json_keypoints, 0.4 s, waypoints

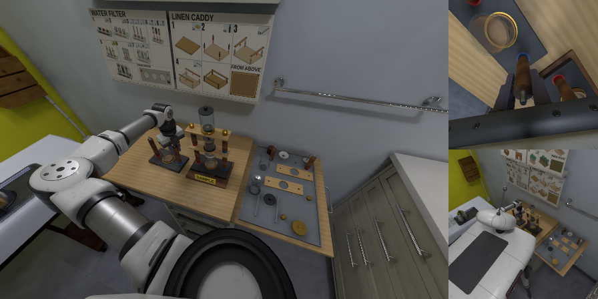R 740 284 119, 1 0 -100, 75 -67 0, 24. Base. Head 4 47. Camera 249 5 673, 68 5 -73, 7 -100 0
{"arm": {"points": [738.9, 283.9, 239.1, 723.2, 298.9, 119.0, 756.0, 269.5, 119.1]}, "base": [0.0, 0.0, 0.000], "head": [0.071, 0.820]}

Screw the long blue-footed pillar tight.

{"arm": {"points": [738.9, 283.1, 239.1, 718.5, 304.8, 119.2, 760.7, 263.6, 119.0]}, "base": [-0.1, 0.0, 0.000], "head": [0.069, 0.819]}
